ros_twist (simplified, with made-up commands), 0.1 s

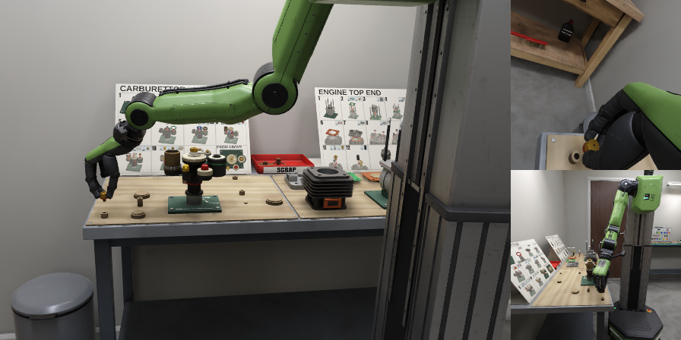R 541 -300 62, 0 1 -100, 93 -37 -1, 9, tips 15 33 124, 24 58 126, 6 57 125, -10 42 56. Base. Camera 220 719 414, -2 -96 -27, -100 1 4

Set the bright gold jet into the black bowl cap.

twist: {linear: {x: -0.118, y: -0.047, z: 0.138}, angular: {x: -0.04, y: -0.03, z: -0.17}}
gripper: {position: 0.000}
thumb: {thumb_x: 0.000, thumb_y: 0.000, thumb_z: 0.000}
index: {index_x: 0.000, index_y: 0.000, index_z: 0.000}
middle: {middle_x: 0.000, middle_y: 0.000, middle_z: 0.000}
ring: {ring_x: 0.000, ring_y: 0.000, ring_z: 0.000}
cmd_vel: {linear: {x: 0.000, y: 0.000}, angular: {z: 0.00}}
